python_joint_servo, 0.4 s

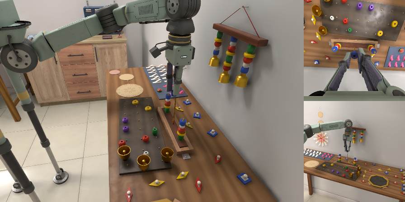R joints -16 107 82 78 75 100 112, 749 -241 180, 0 0 -100, -6 100 0, 19. Torso joints 525. Base. Camera 564 -737 468, 18 82 -54, 98 -21 1
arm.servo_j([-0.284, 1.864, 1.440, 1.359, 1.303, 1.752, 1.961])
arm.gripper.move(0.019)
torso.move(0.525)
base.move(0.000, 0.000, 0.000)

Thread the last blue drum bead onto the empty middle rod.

arm.servo_j([-0.274, 1.860, 1.443, 1.334, 1.318, 1.752, 2.031])
arm.gripper.move(0.016)
